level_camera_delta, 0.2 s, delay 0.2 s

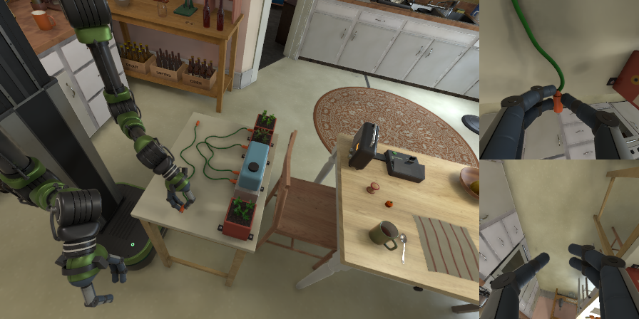R -242 685 107, 30 92 -26, 12 23 96, 29, tips 0 -23 146, 12 22 147, -12 22 147. L -123 811 408, 16 94 -30, 95 -23 -22, 7, tips 0 11 143, 12 -13 146, -12 -14 146. Base. Camera 877, 9 77 63, 99 -12 0

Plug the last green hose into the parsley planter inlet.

R500500500t500500500i500500500m500500500 L532502498494466522493t500482491i500516493m500517493 B500500500
